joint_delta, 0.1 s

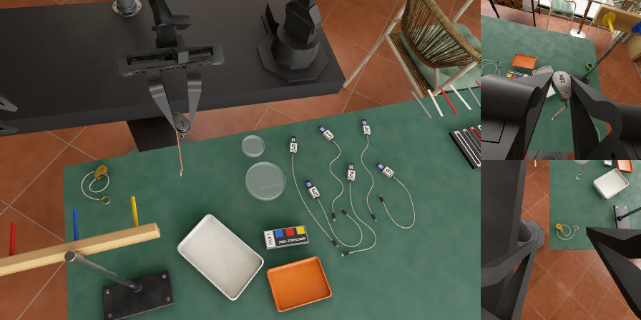R joints 32 -12 117 36 53 86, 321 -193 227, 9 62 -78, 93 23 29, 66. L joints 59 13 76 129 -66 68, 446 110 329, 82 1 -57, -1 -100 -4, 21. Camera 721 107 735, -43 17 -89, 21 97 8

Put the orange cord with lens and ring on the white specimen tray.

L448511469530551437490
